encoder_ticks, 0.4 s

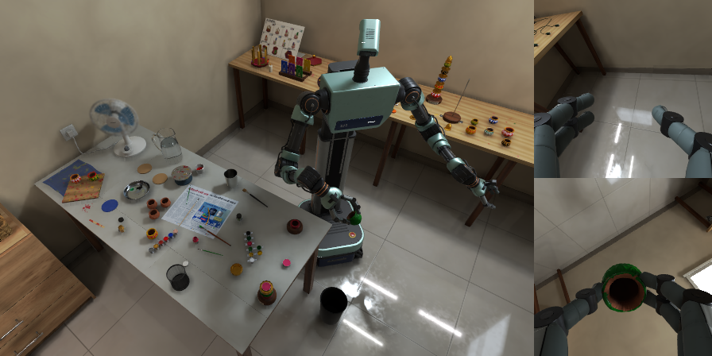R joints 24 25 110 64 -87 -88, 579 -185 352, 47 66 -59, -49 75 44, 37, tips 0 -27 146, 12 26 146, -12 27 147. L joints -3 37 99 -15 -78 149, 479 596 157, 32 75 -59, 81 -54 -25, 66, tips 0 43 145, 12 -41 147, -12 -41 146. Torso joints 766. Base. Camera 1282 -606 1377, -69 9 -72, 17 99 -3
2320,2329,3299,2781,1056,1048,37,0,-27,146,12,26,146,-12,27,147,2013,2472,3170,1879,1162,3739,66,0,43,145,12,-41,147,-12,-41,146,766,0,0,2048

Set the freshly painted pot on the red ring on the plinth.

2256,2358,3365,2740,1111,1270,22,0,-13,142,12,15,144,-12,15,143,2013,2472,3170,1879,1162,3739,66,0,43,145,12,-41,147,-12,-42,147,766,0,0,2048
